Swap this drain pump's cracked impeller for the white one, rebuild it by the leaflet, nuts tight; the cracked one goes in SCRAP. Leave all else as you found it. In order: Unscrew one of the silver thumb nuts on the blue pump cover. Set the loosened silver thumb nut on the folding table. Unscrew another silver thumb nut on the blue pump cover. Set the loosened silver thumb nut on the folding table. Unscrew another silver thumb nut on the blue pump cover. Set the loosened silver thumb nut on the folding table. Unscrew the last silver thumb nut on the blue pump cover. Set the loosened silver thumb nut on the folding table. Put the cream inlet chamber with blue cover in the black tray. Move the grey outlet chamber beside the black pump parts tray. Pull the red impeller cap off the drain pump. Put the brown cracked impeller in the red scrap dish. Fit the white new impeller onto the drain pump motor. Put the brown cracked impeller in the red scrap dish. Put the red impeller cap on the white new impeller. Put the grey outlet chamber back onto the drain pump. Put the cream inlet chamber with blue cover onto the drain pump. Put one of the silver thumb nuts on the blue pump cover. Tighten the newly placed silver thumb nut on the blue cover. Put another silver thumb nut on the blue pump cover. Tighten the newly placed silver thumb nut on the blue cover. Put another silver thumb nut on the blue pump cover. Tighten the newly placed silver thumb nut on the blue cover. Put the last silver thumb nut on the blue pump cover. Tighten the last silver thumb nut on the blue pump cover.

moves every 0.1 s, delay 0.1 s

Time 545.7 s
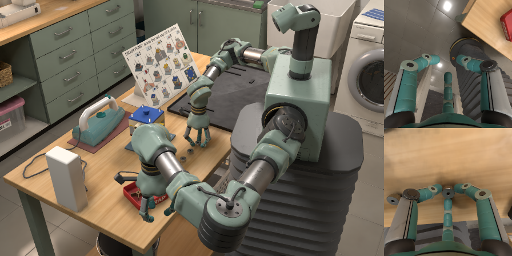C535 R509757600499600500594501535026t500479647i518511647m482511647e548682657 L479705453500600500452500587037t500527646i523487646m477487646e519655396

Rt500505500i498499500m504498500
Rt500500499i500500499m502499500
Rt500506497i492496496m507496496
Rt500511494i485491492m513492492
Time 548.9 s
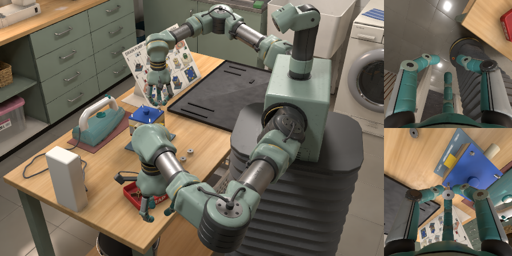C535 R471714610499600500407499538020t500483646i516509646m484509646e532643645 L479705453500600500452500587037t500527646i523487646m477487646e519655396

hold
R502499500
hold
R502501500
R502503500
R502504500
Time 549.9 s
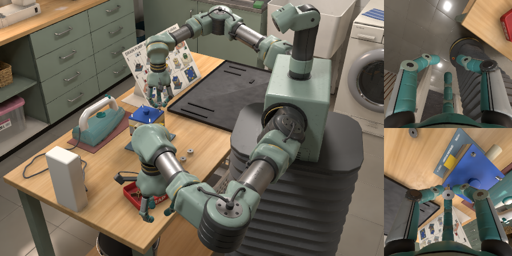C535 R471716610499600500407499537020t500483646i516509646m484509646e532644645 L479705453500600500452500587037t500527646i523487646m477487646e519655396

R502505500
R502505501i486493493
R501505501
R501505501
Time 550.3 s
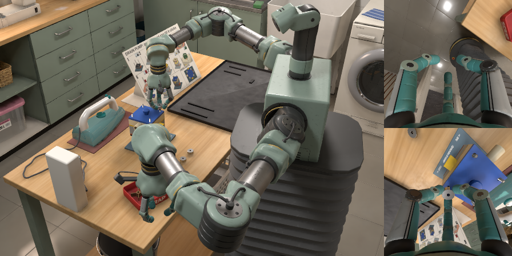C535 R471718610500600500407500537020t500483646i516509646m484509646e531645645 L479705453500600500452500587037t500527646i523487646m477487646e519655396

R501505500
R502507500t500511495i485492492m515492492
R501499501t500514493i482490490m518490490
hold
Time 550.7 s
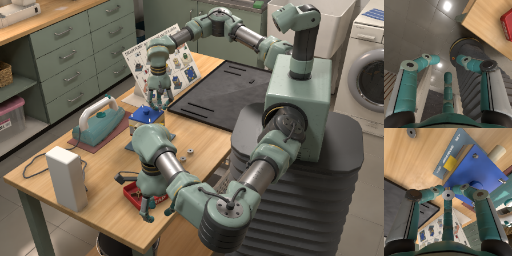C535 R471719610499600500407499537020t500483646i516509646m484509646e531646645 L479705453500600500452500587037t500527646i523487646m477487646e519655396

R501498501
hold
hold
hold
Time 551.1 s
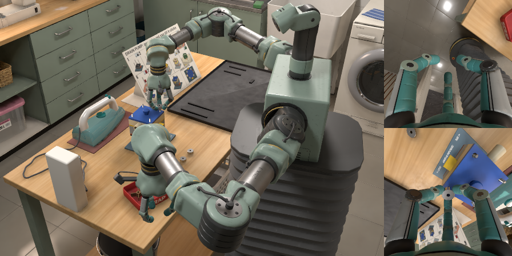C535 R471719610500600500407500537019t500483646i516509646m484509646e531646645 L478705453500600500452500587037t500527646i523487646m477487646e519655396

R502499501t500509496i487493494m513493494
R502500501i486493493
hold
R501500501m513493493
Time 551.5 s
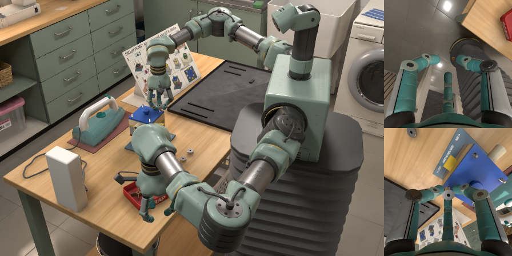C535 R471719610499600500407499537020t500483646i516509646m484509646e531646646 L479705453500600500452500587037t500527646i523487646m477487646e519655396

hold
R502500500
R502499499
hold
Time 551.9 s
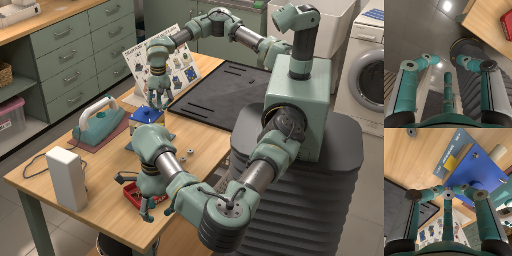C535 R471719610500600500407499537020t500483646i516510646m484509646e531646645 L479705453500600500452500587037t500527646i523487646m477487646e519655396

hold
R503498500
Rt500510495i486492492m515493492
Rt500511495i484490491m517491491
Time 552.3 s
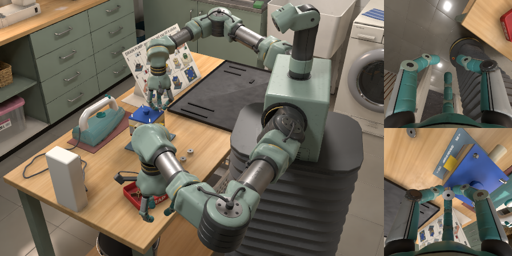C535 R471719610499600500407499537020t500483646i515510646m484509646e531646646 L479705453500600500452500587037t500527646i523487646m477487646e519655396

Rt500513494i482489490m518490490
R501498500i481489489m519489489
R500498500
hold
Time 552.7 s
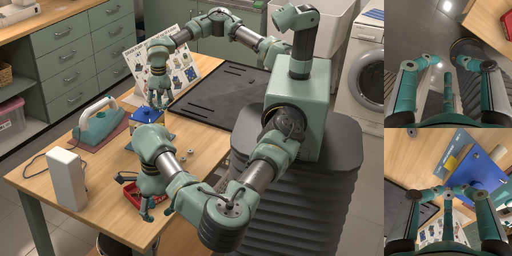C535 R471719610499600500407499537019t500483646i516510646m484510646e532646646 L479705453500600500452500587037t500527646i523487646m477487646e519655396

hold
R502499500t500509496i487492493m514493493
hold
hold
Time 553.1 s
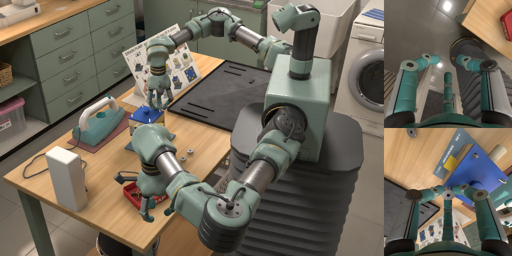C535 R471719610500600500407499537020t500483646i515509646m484509646e531646645 L479705453500600500452500587037t500527646i523487646m477487646e519655396

Rt500509496
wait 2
R502500500t500510495i485492491m516492491
R502502500t500512494i483491490m518491490
R502504500t500513494i481489489m520490489
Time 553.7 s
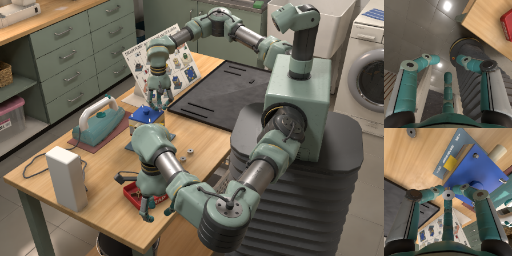C535 R471719610499600500407499537020t500483646i515509646m484510646e531646646 L479705453500600500452500587037t500527646i523487646m477487646e519655396

R502505500
R501505500
Rm519490489
hold
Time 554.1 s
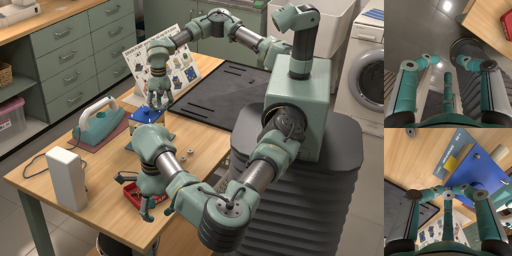C535 R471721610499600500407499537019t500483646i515509646m484510646e531647646 L479705453500600500452500587037t500527646i523487646m477487646e519655396

R502500500
hold
hold
R501499500500511500500
R501499500500525500500t500512494i482490490m518491490
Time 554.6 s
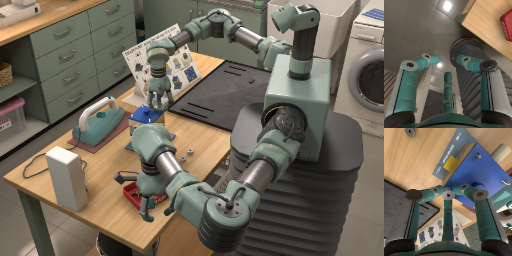C535 R471722610499600500407499537019t500483646i515509646m484510646e531647646 L479705453500600500452500587037t500527646i523487646m477487646e519655396

R501499500500545500500
R500499500500560500500t500511495i483491491
R500499501500571501500t500509496i485493493m515492492
R499499501500576501500t500507497i488495494m512494494
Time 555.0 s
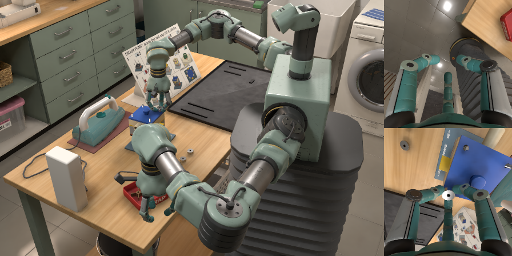C535 R471722610500600500427500568019t500483646i516509646m484510646e531648646 L479705453500600500452500587037t500527646i523487646m477487646e519655396

R499499501500578501500t500508496i486494493m514492493
R499499501499578501500t500510495i485493492m515492491
R499499502499578501500t500511494i483492491m517491490
R499499502499578501500t500511495i484492491
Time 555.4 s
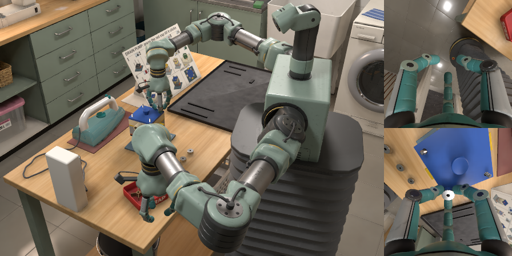C535 R471722610500600500498500600020t500483646i515509646m484510646e531651646 L479705453500600500452500587037t500527646i523487646m477487646e519655396

R499499503500579500500
R500499503500579500500m517491491
R500499504500579500500
R500499504500579501500
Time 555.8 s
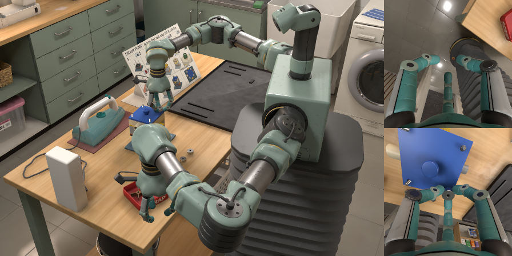C535 R471722610500600500572500569020t500483646i515509646m484510646e531655647 L479705453500600500452500587037t500527646i523487646m477487646e519655396

R501499504500579501500
R501499504500579501500
R502499504500579501500e500517501
R502499504500579500500e499518501
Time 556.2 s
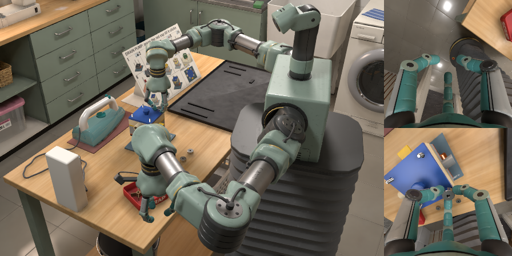C535 R471722611500600500600500493019t500484646i515510646m483510646e531658647 L479705453500600500452500587037t500527646i523487646m477487646e519655396

R502499504500579500500
R503499503500579500500
R503499503500579500500
R503499503500579501500
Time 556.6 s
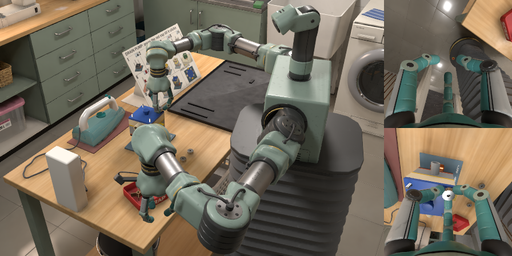C535 R471722611500600500562500422019t500484646i515510646m484510646e532663648 L479705453500600500452500587037t500527646i523487646m477487646e519655396

R503499502500579501500
R503499502500579500500m518491490
R503499501499579500500
R503499501499577500500
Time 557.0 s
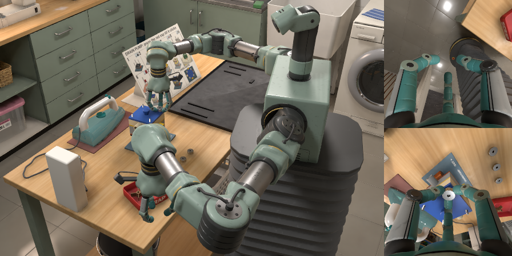C535 R471722611499600500484500401019t500484646i516510646m484510646e532668648 L479705453500600500452500587037t500527646i523487646m477487646e519655396

R503499500500567500500
R503499500500554500500t500507497i487493494m514492493
R502499500500535500500t500502499i495498498m505497498
Rt500499500i500501500m499500500
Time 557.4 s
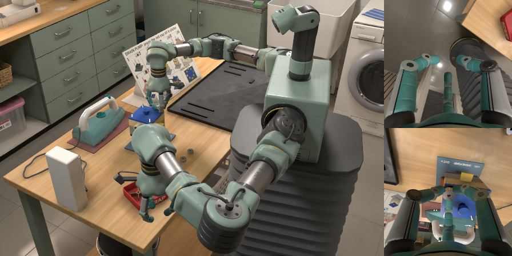C535 R471722611500600500422500438020t500484646i516510646m484511646e532673647 L479705453500600500452500587037t500527646i523487646m477487646e519655396

R502499501t500498500i501501500m498501500
R502499501500501500500t500497500i502502500m497501500
R500499501500489500500t500497500i502502500m497501500
R499499501500475500500i502501500
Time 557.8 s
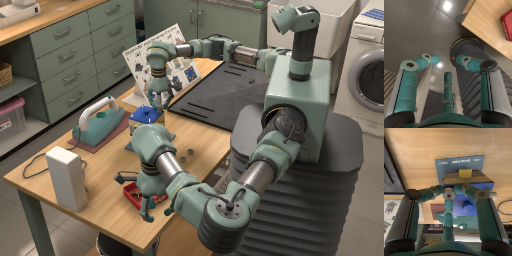C535 R472722611500600500413500451025t500482646i518511647m482512646e532674647 L479705453500600500452500587037t500527646i523487646m477487646e519655396

R499499501500455500500t500497500m499500500
R500499501500438500500t500497500i501500500m499500500
R501499501500426500500i501500500
R501498501500421500500t500498501e500485501
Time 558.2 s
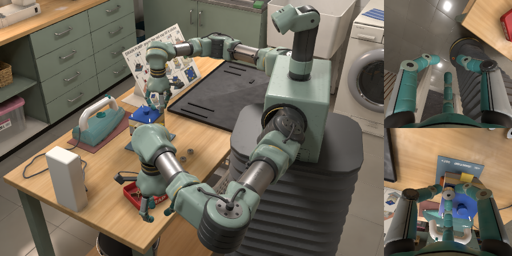C535 R471722611500600500436500423030t500478646i520512647m480512646e531671647 L479705453500600500452500587037t500527646i523487646m477487646e519655396

R502499501500419500500
R502499501500419500500
R502499500500419500500m499500500
R501499500500419500500
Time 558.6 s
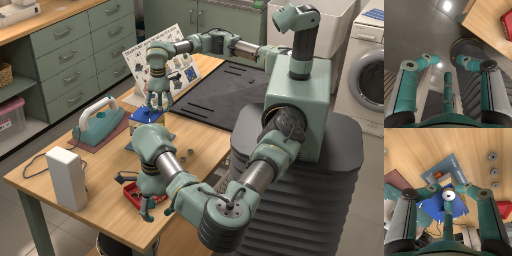C535 R471722611500600500515500401032t500476647i521512647m480512646e532666648 L479705453500600500452500587037t500527646i523487646m477487646e519655396

R501498500500418500500
R502499500500418500500
R502498500500418500500
R502499501500418500500
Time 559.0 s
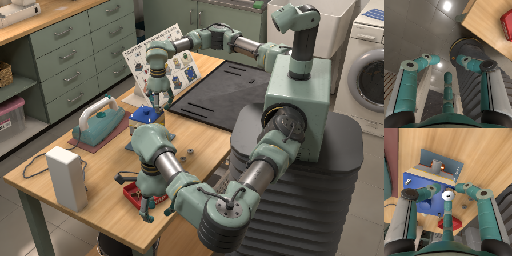C535 R471722611500600500585500447032t500476647i521512647m479512646e531661648 L479705453500600500452500587037t500527646i523487646m477487646e519655396

R501498501500418501500
R501499501500418501500
R501499501500419500500
R502499501501419500500
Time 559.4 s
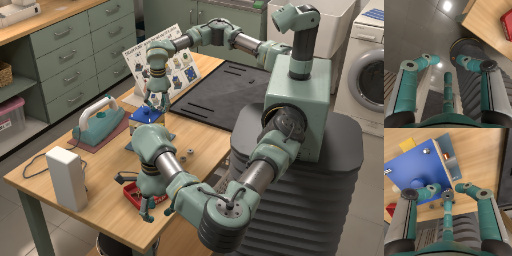C535 R471722611500600500595500531032t500476647i521512647m479512646e532656647 L479705453500600500452500587037t500527646i523487646m477487646e519655396

R502499500501419500500
R502498500500418500500
R502499500500418500500
R501498501500418500500
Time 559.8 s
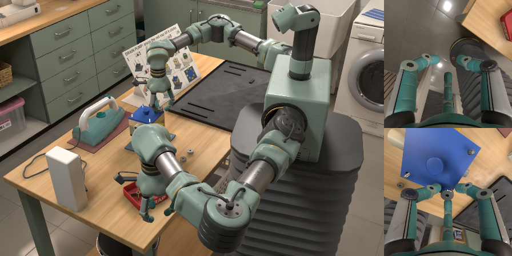C535 R471722611499600501539500592032t500476647i521512647m479512646e531652647 L479705453500600500452500587037t500527646i523487646m477487646e519655396

R501499501500418500500
R501499501500418500500
R501499501501418500500
R502499501501420500500t500505500i496498500m503498500
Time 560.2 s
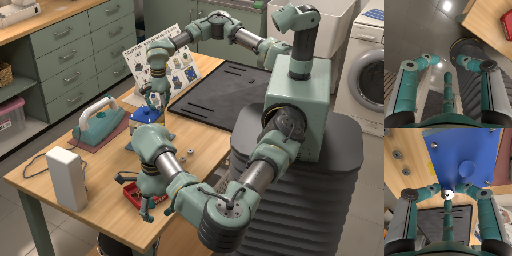C535 R471722611499600500455500589032t500476647i521512647m479512646e531649646 L479705453500600500452500587037t500527646i523487646m477487646e519655396

R502498500501430500500t500506500i496497500m504498500
R502499500500443500500t500506500i496497500m504498500
R501499501500463500500t500500499i496497500m504498500
Rt500499499i500499500m504498500
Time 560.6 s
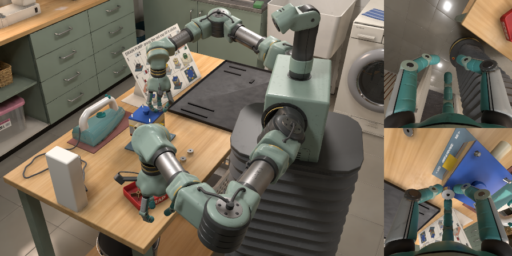C535 R471722611499600500405499532024t500480647i517510647m482510646e531646645 L479705453500600500452500587037t500527646i523487646m477487646e519655396

Rm504498500
R502499501m504497500
R502499500500500500500t500503499i495497498m503498498
R502499500t500508497i488493495m509495495
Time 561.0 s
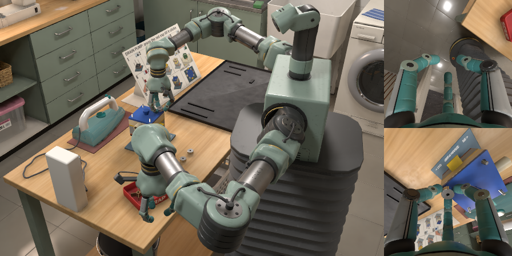C535 R471722611499600500401499516023t500479646i518511647m485509647e531646645 L479705453500600500452500587037t500527646i523487646m477487646e519655396

Rt500510496i486492493m511494493
Rt500508497
R502498500500502500500i488491493m511494494
R502498500500512500500
R502498500500526500500i488491494
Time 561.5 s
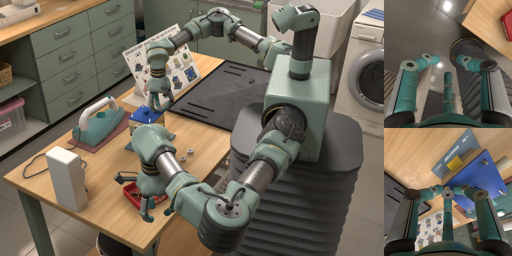C535 R471722611499600500401499517020t500481646i516510647m486508646e531646645 L479705453500600500452500587037t500527646i523487646m477487646e519655396

R502498500500545500500t500509496i486491493m512493494
R502498500499562500500t500511495i484491491m513492492e499512502
R502498500499573501500t500512495i483490491m515491492
R502498500499579501500
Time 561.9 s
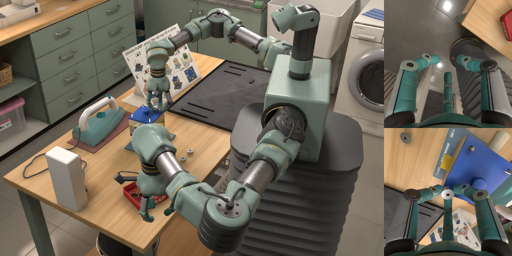C535 R471722611500600500420500560019t500481646i516510647m486508646e531647645 L479705453500600500452500587037t500527646i523487646m477487646e519655396

R501498500500581501500
R501499500500582500500
R500498500500582500500
R500498501500582500500
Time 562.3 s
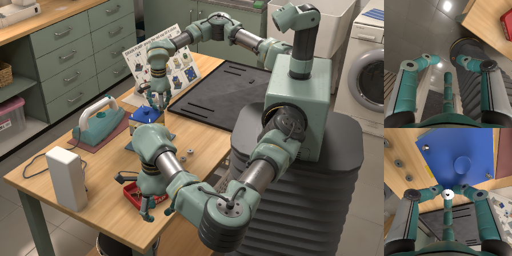C535 R471722611500600500492500600019t500481646i515509647m486508646e531651647 L479705453500600500452500587037t500527646i523487646m477487646e519655396

R500499501500582501500
R500499501500582501500
R500499501500582501500
R500498502500582501500
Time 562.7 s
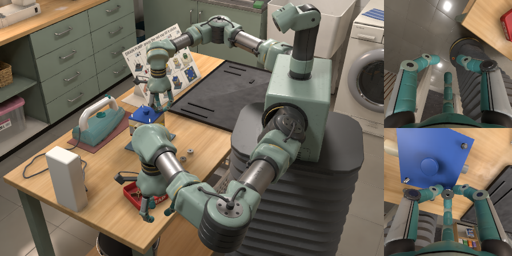C535 R472722611500600500570500571019t500481646i515510647m486508646e531654647 L479705453500600500452500587037t500527646i523487646m477487646e519655396

R499498502500582501500
R500499503500582501500
R500499503500582501500
R500499503500582501500
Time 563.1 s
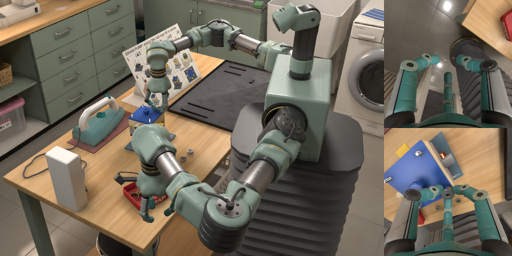C535 R471722610500600500600500493019t500481646i515510647m486508646e531658647 L479705453500600500452500587037t500527646i523487646m477487646e519655396

R500499503500582501500
R501499503500582500500
R501499504500582500500
R501499504500582500500
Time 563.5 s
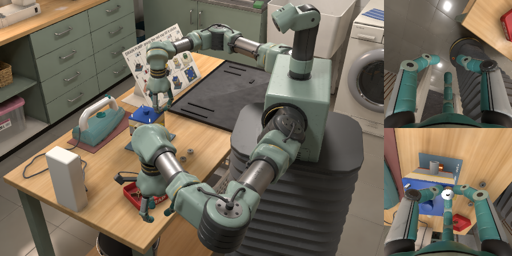C535 R471722610500600500559500420019t500482646i515510647m486508646e531662648 L479705453500600500452500587037t500527646i523487646m477487646e519655396

R502499503500582500500e498521497
R502499503500582501500
R502499503500583501500i484488490m515490491
R502499503500581500500
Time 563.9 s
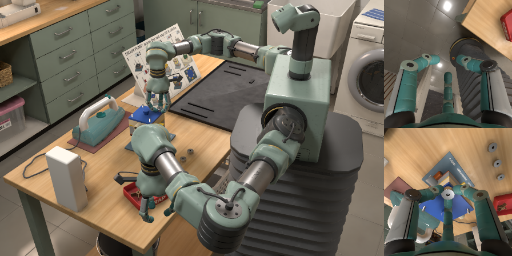C535 R471722610499600500478500403019t500482646i515511647m486509646e531668647 L479705453500600500452500587037t500527646i523487646m477487646e519655396

R503499502500571500500
R503499502500556500500t500508496i487491493m511493493
R503499502500536500500t500503499i495497498m504498498
Rt500499500i500501500m499500500
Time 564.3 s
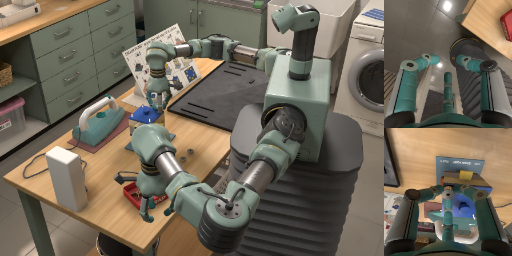C535 R471722611499600500418500442020t500481646i516510647m487509646e531673647 L478705453500600500452500587037t500527646i523487646m477487646e519655396

Rt500498500i501501500m498501500
R502499501500501500500t500496500i502501500m497501500
R502499501500489500500t500495500i503502500m496501500
R501499500500475500500t500497500i504501499m494502500
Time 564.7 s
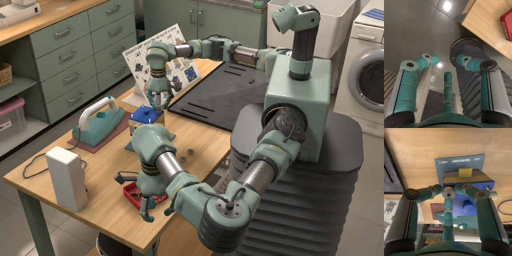C535 R471722611500600500413500451026t500478646i519512648m484511647e531674646 L479705453500600500452500587037t500527646i523487646m477487646e519655396

R501499500500455500500t500498500i504501499
R501499500500438500500i502500499
R501498501500427500500
R502499501500421500500
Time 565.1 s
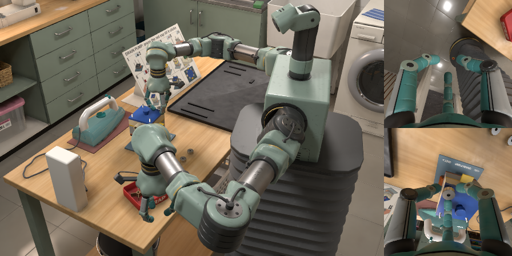C535 R471722611500600500444500417033t500476646i522513646m479512647e531672647 L479705453500600500452500587037t500527646i523487646m477487646e519655396

R502498501500419500500
R502499501500418500500
R501499500501418500500
R501499501501419500500
